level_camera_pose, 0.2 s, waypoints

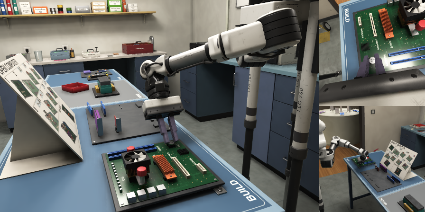R 19 299 634, 20 78 -59, -95 0 -32, 16. Base. Camera 335, -1 30 95, 100 5 0
R505575409520578441405500468016 B500500500

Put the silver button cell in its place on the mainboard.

R505576409520579442405501468000
